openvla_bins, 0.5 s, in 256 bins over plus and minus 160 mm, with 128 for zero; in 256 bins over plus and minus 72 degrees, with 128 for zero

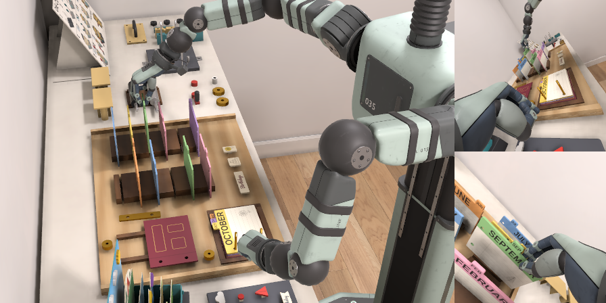R -233 -140 1741, -7 86 51, -97 5 -22, 0, tips 13 34 105, 20 47 105, 6 46 106, -8 34 51. L 65 223 1338, 4 51 86, 68 61 -40, 0, tips 18 -37 68, 14 -41 105, 5 -36 63, -8 -34 56. Base. Camera 1087, 1 -80 -60

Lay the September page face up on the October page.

147 89 64 131 137 117 0 128 128 128 128 128 128 128 128 128 128 128 126 128 128 128 128 128 128 0 128 128 128 128 128 128 128 128 128 128 128 128 128 128 128
